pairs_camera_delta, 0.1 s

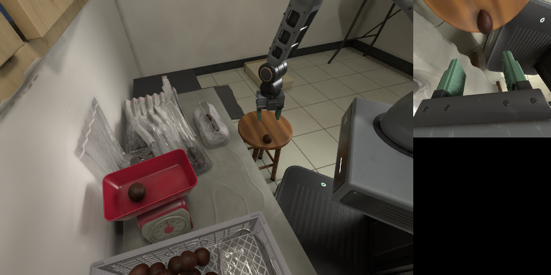R 248 -88 747, 14 73 67, 99 -5 -16, 60. Camera 1089, -6 -67 -74

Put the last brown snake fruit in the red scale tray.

position x=+9 y=+16 z=+25 rotation rx=+0.0 ry=+0.8 rz=+0.7
